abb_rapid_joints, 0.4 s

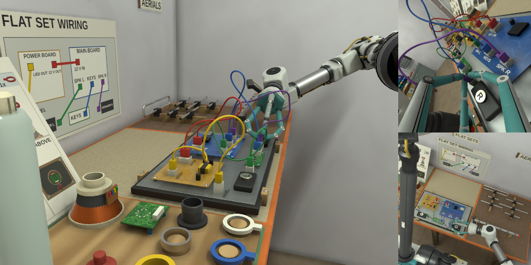R joints 59 92 -66 126 -25 50 -111, 423 -126 802, -3 93 -37, 17 -36 -92, 8, tips 0 -8 200, 13 7 200, -8 4 200. Torso joints 118. Base. Camera 315 671 1042, 32 -90 -29, -94 -34 1
MoveAbsJ [59.0,92.5,-66.5,126.1,-25.3,50.0,-111.3], vmax, fine, tool0;
g_MoveTo 7.6;
Set_thumb [0.0,-7.6,200.3];
Set_index [12.9,6.9,199.8];
Set_middle [-7.6,3.5,199.8];
Set_torso [117.8];
Set_base [0.0,0.0,0.0];

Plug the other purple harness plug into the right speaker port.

MoveAbsJ [58.8,92.4,-66.6,125.8,-25.9,49.9,-111.1], vmax, fine, tool0;
g_MoveTo 0.0;
Set_thumb [0.0,-4.6,198.7];
Set_index [4.0,2.7,197.8];
Set_middle [-1.8,2.3,198.5];
Set_base [-0.1,-0.1,0.0];
